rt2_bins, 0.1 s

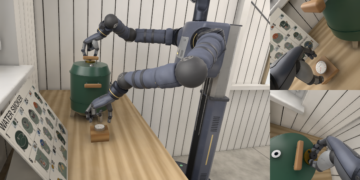R 611 -49 1077, 0 0 -100, 97 -23 0, 24, tips 15 27 124, 24 66 126, 6 66 126, -10 42 56, -22 42 51. L 527 237 843, 0 -1 -100, -100 7 0, 66, tips 15 -6 125, 23 -87 125, 6 -87 125, -10 -40 66, -22 -40 59. Base. Camera 474 1062 1251, -11 -95 -30, -99 9 8

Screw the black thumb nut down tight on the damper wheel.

0 128 128 128 128 128 169 181 128 128 128 128 128 128 128 128 128 128 128 128 128 128 128 128 128 128 128 128 128 81 128 128 128 128 128 128 128 128 128 128 128 128 128 128 128 128 128 128
